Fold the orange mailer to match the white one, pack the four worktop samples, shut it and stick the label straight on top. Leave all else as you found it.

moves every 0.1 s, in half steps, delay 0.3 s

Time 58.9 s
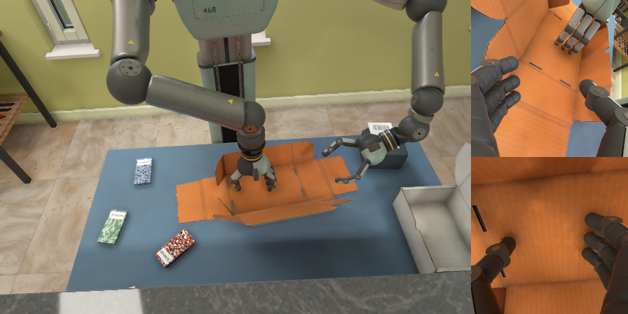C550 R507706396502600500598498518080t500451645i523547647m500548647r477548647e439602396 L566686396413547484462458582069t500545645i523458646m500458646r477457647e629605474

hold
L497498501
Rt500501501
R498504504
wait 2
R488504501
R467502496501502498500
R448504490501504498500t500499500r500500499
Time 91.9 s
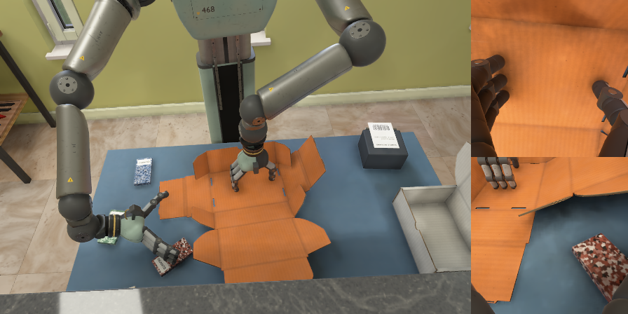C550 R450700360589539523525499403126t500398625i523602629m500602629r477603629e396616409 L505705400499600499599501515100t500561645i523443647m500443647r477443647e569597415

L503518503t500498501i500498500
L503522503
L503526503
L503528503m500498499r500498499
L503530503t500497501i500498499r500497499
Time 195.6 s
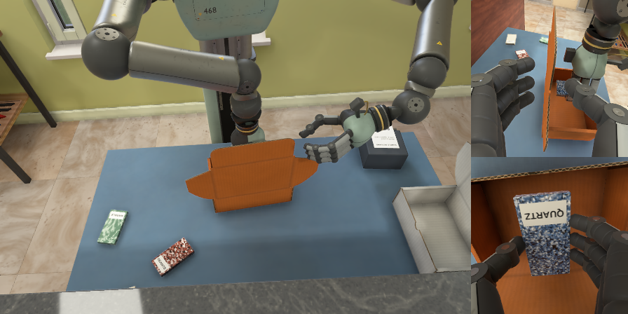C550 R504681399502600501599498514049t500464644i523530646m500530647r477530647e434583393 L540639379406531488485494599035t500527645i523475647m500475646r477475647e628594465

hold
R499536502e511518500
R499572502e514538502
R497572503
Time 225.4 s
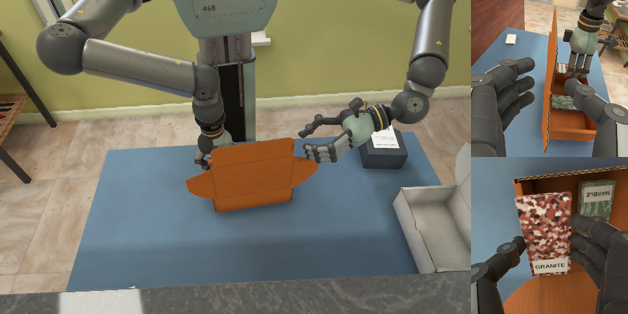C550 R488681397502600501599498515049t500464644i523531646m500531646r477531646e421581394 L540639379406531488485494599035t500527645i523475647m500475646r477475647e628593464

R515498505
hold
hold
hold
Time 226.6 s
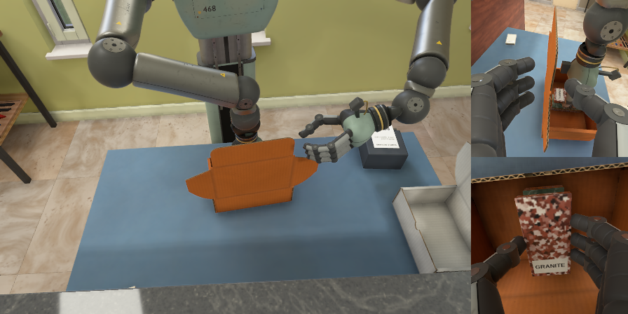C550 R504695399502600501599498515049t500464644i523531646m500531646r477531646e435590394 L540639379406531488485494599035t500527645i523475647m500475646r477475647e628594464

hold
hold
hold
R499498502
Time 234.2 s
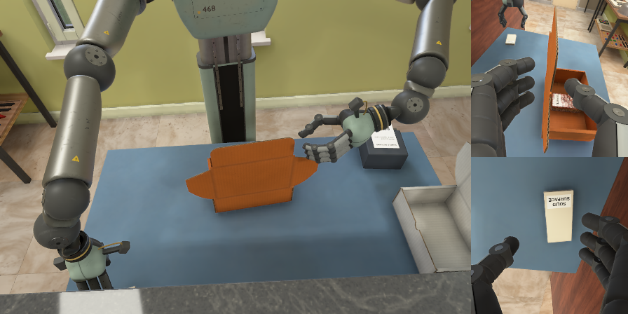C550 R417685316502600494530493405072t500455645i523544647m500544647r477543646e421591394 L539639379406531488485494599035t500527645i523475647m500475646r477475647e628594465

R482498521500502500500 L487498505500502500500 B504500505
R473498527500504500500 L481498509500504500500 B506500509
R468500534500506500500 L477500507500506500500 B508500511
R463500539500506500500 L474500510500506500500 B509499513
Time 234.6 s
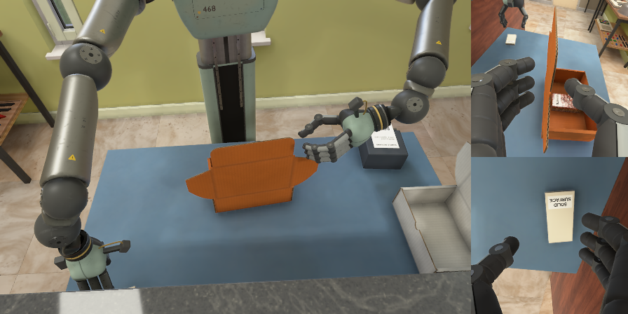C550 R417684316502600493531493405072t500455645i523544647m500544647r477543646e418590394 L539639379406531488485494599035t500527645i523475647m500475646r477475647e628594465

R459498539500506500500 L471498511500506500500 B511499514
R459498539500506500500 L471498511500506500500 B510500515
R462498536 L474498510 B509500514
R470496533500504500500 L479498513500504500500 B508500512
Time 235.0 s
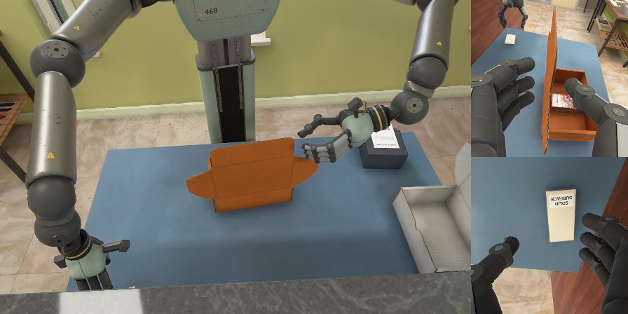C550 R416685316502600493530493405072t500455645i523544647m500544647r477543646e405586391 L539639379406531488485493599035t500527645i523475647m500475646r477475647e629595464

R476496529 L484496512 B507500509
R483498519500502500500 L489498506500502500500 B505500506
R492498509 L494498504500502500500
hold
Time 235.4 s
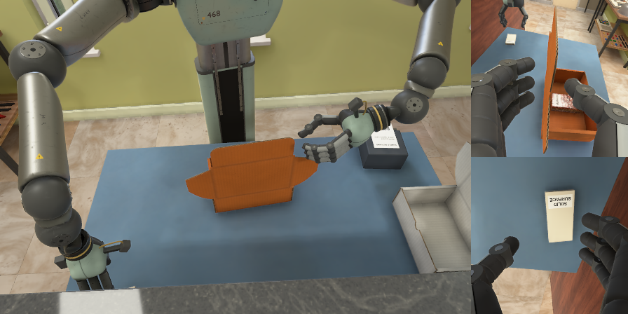C550 R417685316502600493531493405072t500455645i523544647m500544647r477543646e398584389 L539639379406531487485493599035t500527645i523475647m500475646r477475647e630595464

hold
hold
hold
hold
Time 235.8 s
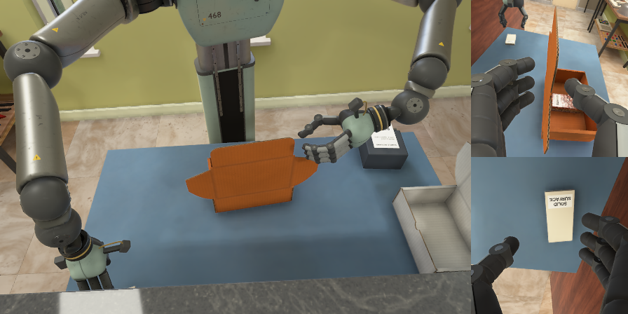C550 R416685316502600493531493405072t500455645i523544647m500544647r477543646e397584389 L539639379406531488485493599035t500527645i523475647m500475646r477475647e630595463

hold
R500526491502500501500
R500554480504502502500
R503568473
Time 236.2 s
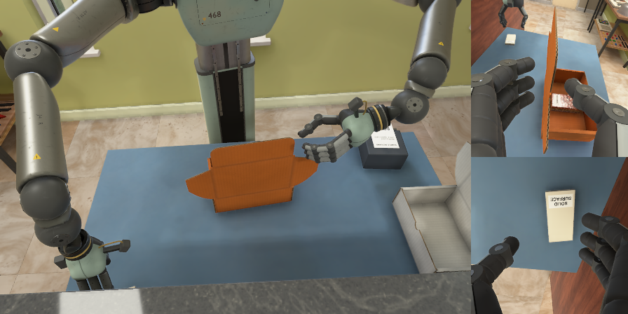C550 R417685316502600493531493405072t500455645i523544647m500544647r477543646e397584389 L539639379406531488485493599035t500527645i523475647m500475646r477475647e630595463

R501566472500502500500
R500558485
R499546497
R498522504
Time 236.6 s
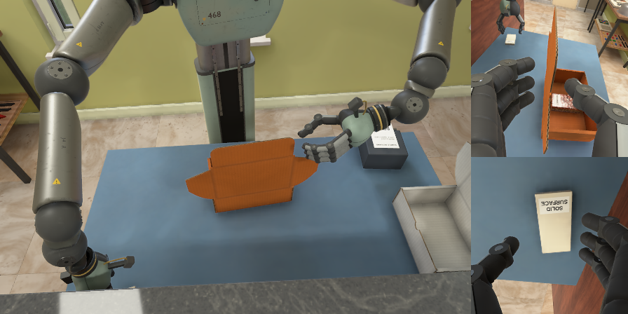C550 R417700310502600496529496405072t500455645i523544647m500544647r477543646e415596384 L539639378406531488485493599035t500527645i523475647m500475646r477475647e630595463

hold
R499498506
R499498506
hold
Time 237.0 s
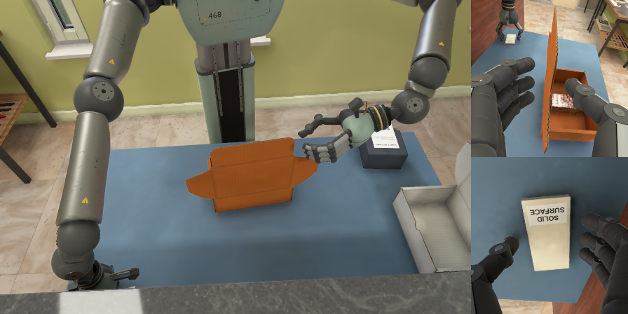C550 R417705310501600495529495405072t500455645i523544647m500544647r477543646e424604384 L539639379406531488485493599035t500527645i523475647m500475646r477475647e630595464

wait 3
R501496507
hold
R501496507
hold
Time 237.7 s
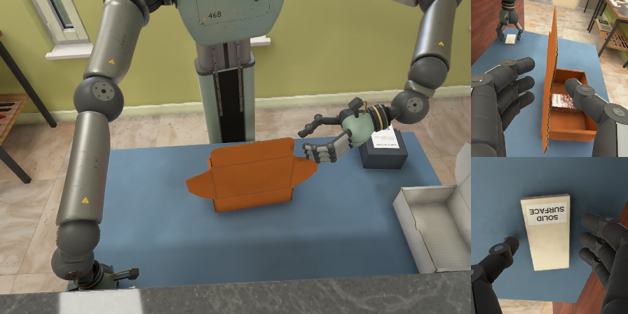C550 R417705309501600495529495405072t500455645i523544647m500544647r477543646e424604384 L539639379406531488485493599035t500527645i523475647m500475646r477475647e630595464

hold
R499498506
R499502506
R501506507
R501506507
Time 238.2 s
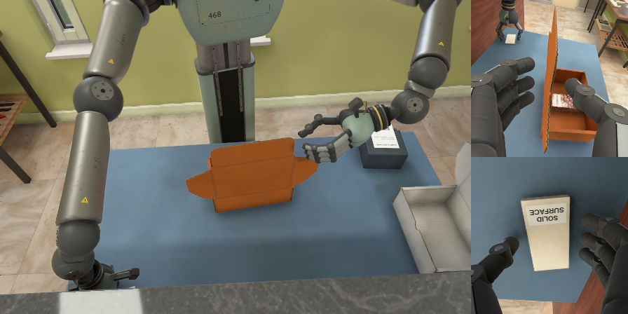C550 R417705309501600495529495405072t500455645i523544647m500544647r477543646e424604384 L539639379406531488485493599035t500527645i523475647m500475646r477475647e630595464

R499504506
R499496506
hold
hold
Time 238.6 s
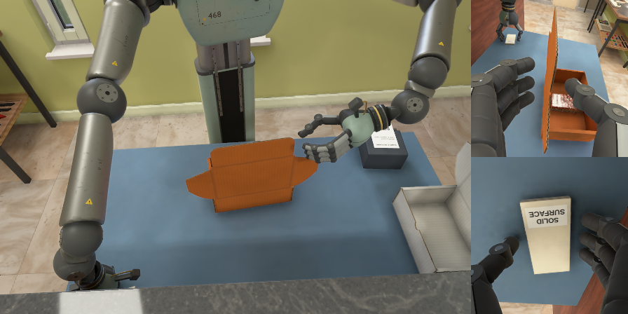C550 R417706309501600495529495405072t500455644i523544647m500544647r477543646e426605384 L539639379406531488485493599035t500527645i523475647m500475646r477475647e630595464

hold
hold
hold
R499498506t500502500i500499500m500499500r500499500
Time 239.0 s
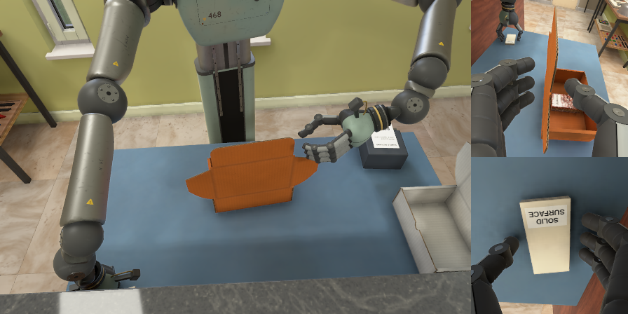C550 R417706309501600495529495405072t500455645i523544647m500544647r477543646e426605384 L539639379406531488485493599035t500527645i523475647m500475646r477475647e630595463

Rt500505500i500495500m500495500r500495500
R499500508t500508500i500492500m500492500r500492500
Rt500511500i500489500m500489500r500489500
R499502506t500512500i500489500m500489500r500489500
Rt500512500i500488500m500488500r500488500
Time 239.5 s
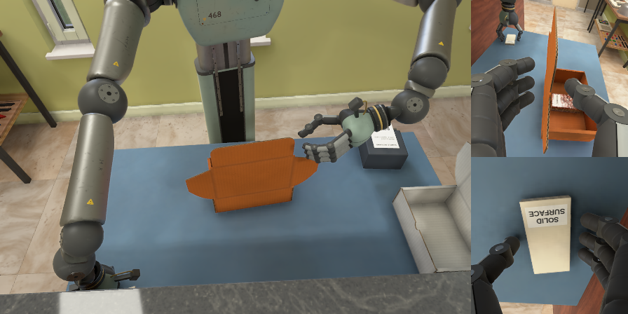C550 R417706310501600495529495405066t500457644i523540647m500540647r477540647e426605384 L539639379406531488485493599035t500527645i523475647m500475646r477475647e630595464

Rt500512500i500488500m500488500r500496500
Rt500508501i500498500m500499500r500503500
Rt500507499i500499499m500498499r500497499
Rt500515496i500495498m500494498r500492498
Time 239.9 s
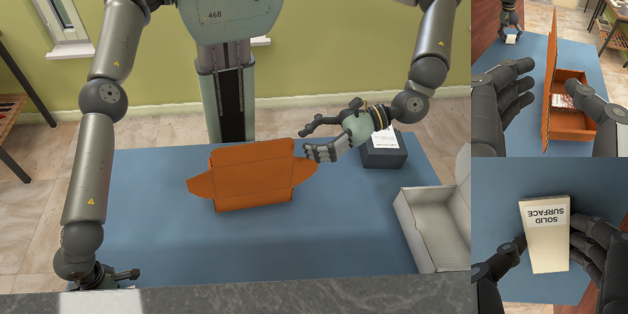C550 R417706310501600496529495404047t500465645i523529647m500529647r477529647e426605384 L539639379406531488485493599035t500527645i523475647m500475646r477475647e630595463

R501502503t500520494i500490497m500489497r500488498
R501490503i500489497r500490498
R501472503t500520494i500488497m500488497r500489498
R500434504t500520495i500489498
R501402512
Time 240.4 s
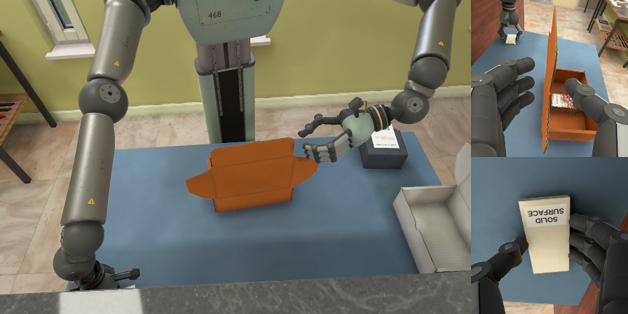C550 R417706310501600496529496404045t500467645i523530646m500530647r477529646e426605384 L539639379406531488485493599035t500527645i523475647m500475646r477475647e630595463

R506388527
R510402548501498498500
R519436572501486498500
R526472590502472501500e421476535
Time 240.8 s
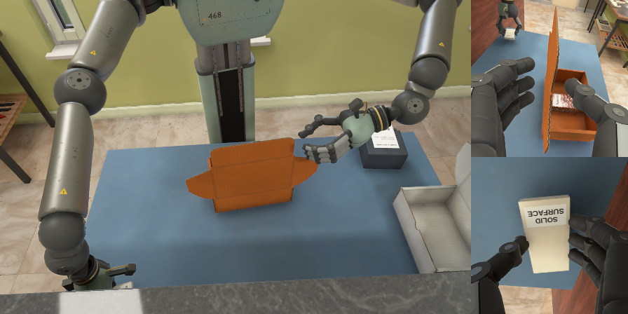C550 R417692310501600495529495404045t500467645i523529646m500529646r477529646e408591385 L539639378406531488485493599035t500527645i523475647m500475646r477475647e630595464

R528492600502464501500e432486540
R530498607502460501500e441494535
R530500611502458501500e450496535
R530502611504458502500e459502534
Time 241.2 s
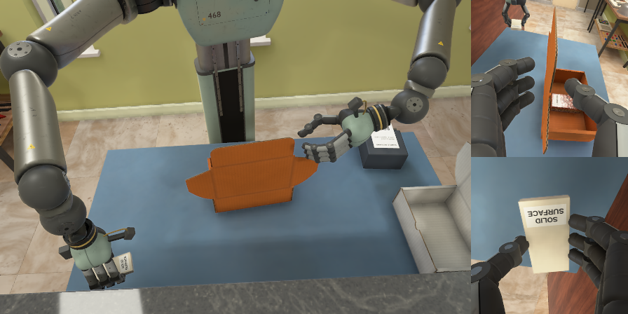C550 R421680326501600495542495409045t500467645i523529646m500529646r477529646e387584395 L539639379406531488485493599035t500527645i523475647m500475646r477475647e630595464

R530498607503458499500e465498530
R529502609503458499500e471502527
R530498607502460501500e477498523
R529500609502460501500
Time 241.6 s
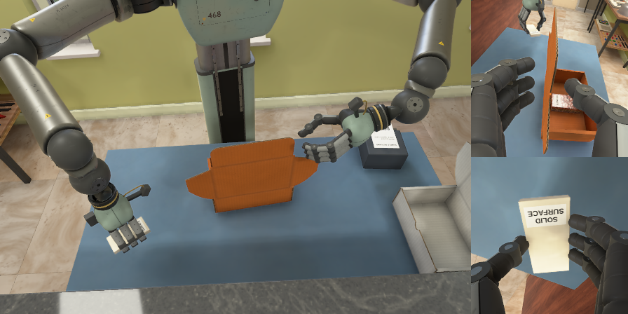C550 R428681352502600496571496429045t500467645i523529646m500529646r477529646e376584403 L539639379406531488485493599035t500527645i523475647m500475646r477475647e630596463

R529500609502458501500
R530498607502458501500
R545498596503458499500
R564500583503460499500
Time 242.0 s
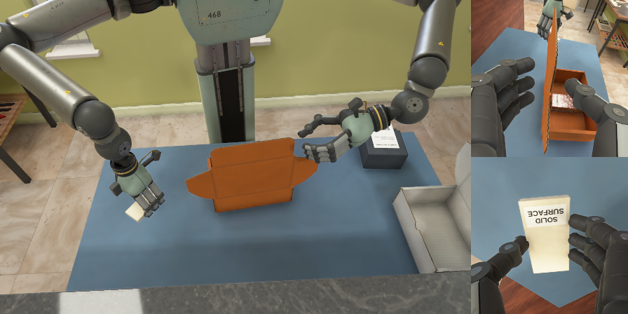C550 R433681372502600497587497451045t500467645i523529646m500529646r477529646e371584409 L539639379406531488485493599035t500527645i523475647m500475646r477475647e630595463

R586498557502460501500e563498436
R604498532502458501500e597480414
R607496514500460500500e611480417
R608498513501460498500e607490431
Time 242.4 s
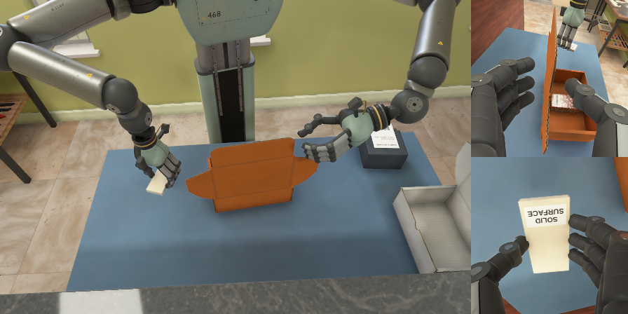C550 R444681392503600499598497480045t500467645i523529646m500529646r477529646e377585403 L539639379406531488485493599035t500527645i523475647m500475646r477475647e630595463

R606498516501470498500e615496441
R609496515500484500500e624488447
R607496514500494500500e623482458
R605496514e618492471
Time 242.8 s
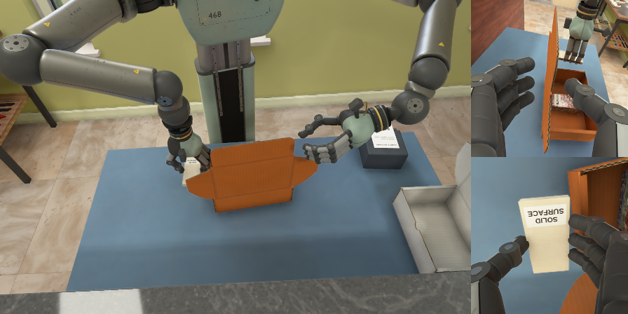C550 R468681396503600500599497510045t500467645i523529646m500529646r477529646e401582387 L539639378406531488485493599035t500527645i523475647m500475646r477475647e630595463

R606496512e611504481
R604496513e604508491
R568498510e571506496
R526496505
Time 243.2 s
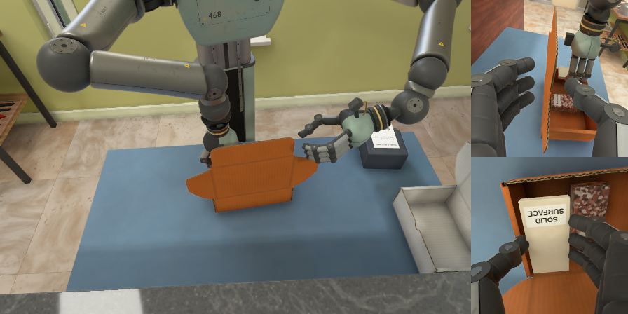C550 R492681398502600501599498515045t500467645i523529646m500529646r477529646e428581380 L539639379406531488485493599035t500527645i523475647m500475646r477475647e630596463

hold
hold
hold
hold
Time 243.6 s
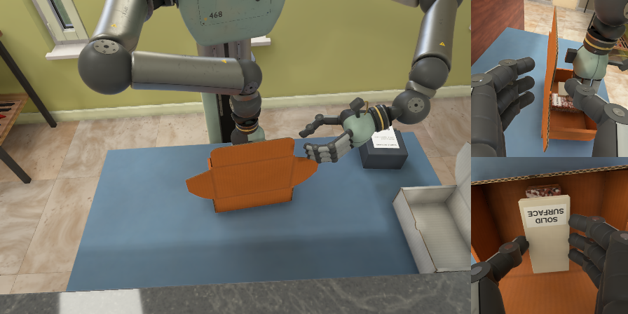C550 R504681400502600501599497514045t500467645i523529647m500529646r477529646e437581380 L540639379406531488485493599035t500527645i523475647m500475646r477475647e630595463

hold
R497500497
hold
hold
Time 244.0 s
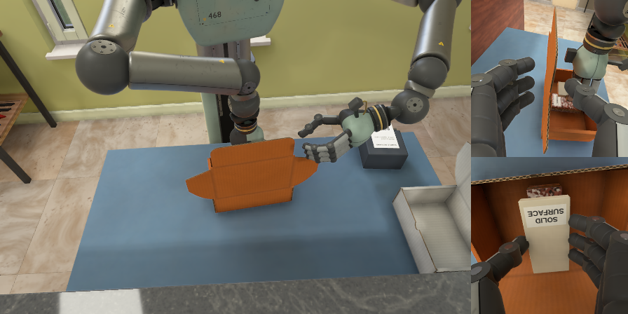C550 R504681400503600501599497514045t500467645i523529647m500529646r477529646e437581380 L539639379406531488485493599035t500527645i523475647m500475646r477475647e630595463

hold
hold
R497536501
R497570501
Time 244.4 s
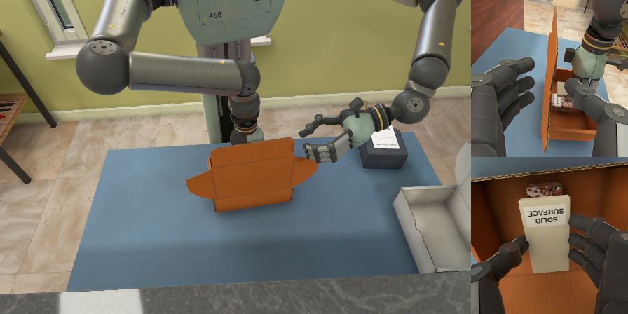C550 R504681399503600501599497514045t500467645i523529647m500529646r477529646e437581380 L539639379406531488485493599035t500527645i523475647m500475646r477475647e630595463

R497558503
R497526501
R499514502
R497516503
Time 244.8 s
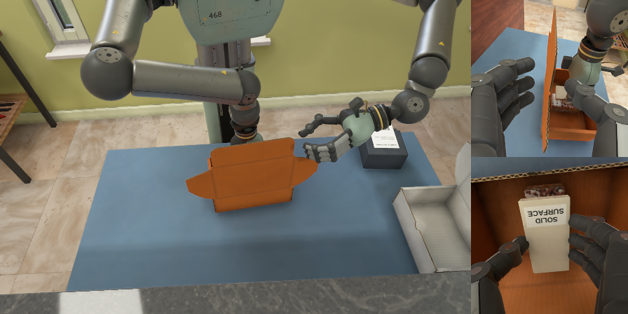C550 R504691399502600501599498514045t500467645i523529647m500529646r477529646e438588380 L540639379406531488485493599035t500527645i523475647m500475646r477475647e630595463

R497510503
hold
hold
hold
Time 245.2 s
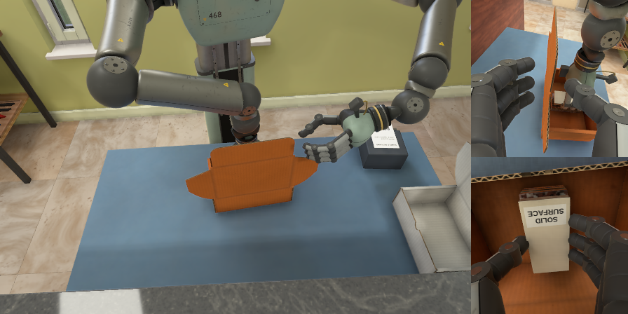C550 R504695399503600501599497515045t500467645i523529647m500529646r477529646e438591380 L540639379406531488485493599035t500527645i523475647m500475646r477475647e630595463

hold
R497500501
R497504501
R497508501
R499506502
R497496501
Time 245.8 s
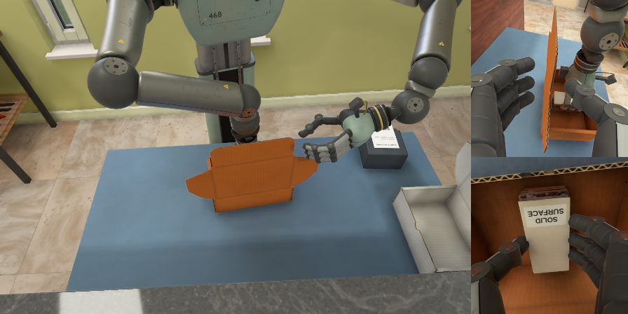C550 R504696399503600500599497514045t500467645i523529647m500529646r477529646e438591380 L540639379406531488485493599035t500527645i523475647m500475646r477475647e630595463

hold
hold
hold
hold
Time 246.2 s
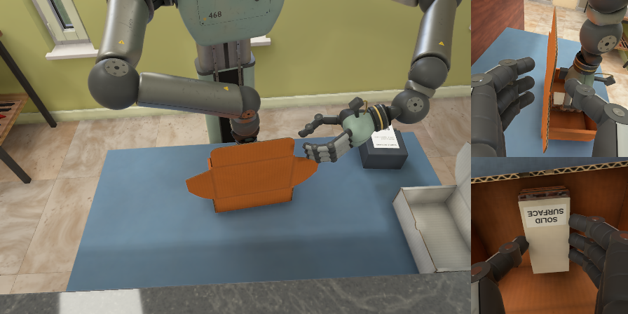C550 R504696399503600500599497514045t500467645i523529647m500529646r477529646e438592380 L540639379406531488485493599035t500527645i523475647m500475646r477475647e630595463

hold
R499500502t500516496i500491499m500491499r500492499
Rt500506499i500497500m500497500r500497500
R497498503t500499500i500501500m500501500r500501500
hold
Ri500501500r500501500
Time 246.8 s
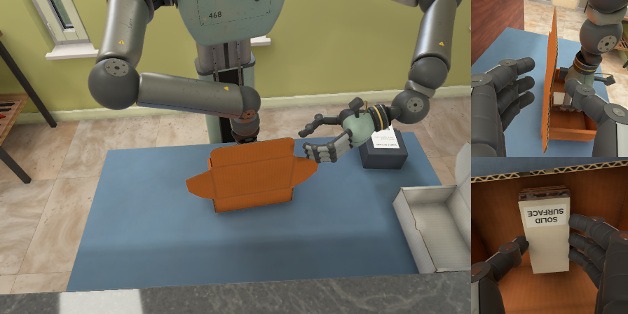C550 R504696399503600500599497514046t500467645i523530647m500530647r477530647e438592380 L540639379406531488485493599035t500527645i523475647m500475646r477475647e630595463

Rt500499500i500501500m500501500r500501500
Rt500498500i500503500m500503500r500503500
Rt500493500i500508500m500508500r500507500
Rt500493500i500508500m500508500r500508500
Rt500495500
Rt500498500
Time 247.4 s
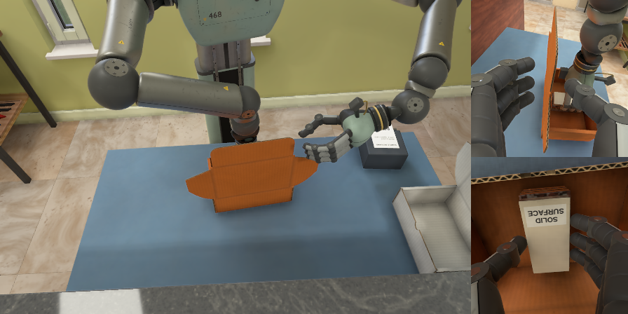C550 R504696399503600500599497514053t500463645i523534647m500533647r477533647e438592380 L540639379406531488485493599035t500527645i523475647m500475646r477475647e630595463

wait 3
R499498502
hold
hold
R497498501
hold
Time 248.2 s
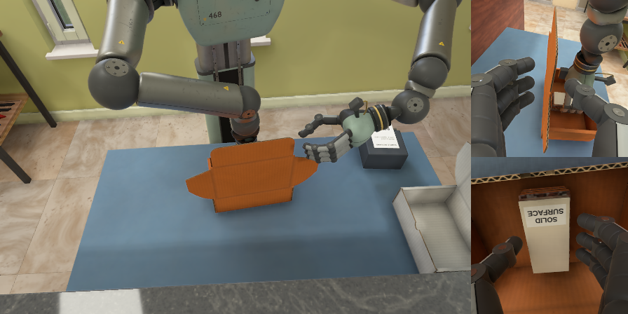C550 R504696399503600500599497514063t500459645i523539647m500539647r477539647e438592380 L540639379406531488485493599035t500527645i523475647m500475646r477475647e630595463

hold
R496452500t500503500i500497500m500497500r500497500
R487410499i500498500m500499500r500499500
R457416494500506496500t500509499i500495500m500495500r500495500
R422444490501516492500t500502500i500498500m500498500r500498500e395458506
R401470492504536482500t500505500i500497500m500497500r500497500e355472522
R397490496507556475500t500499500i500499500m500499500r500499500
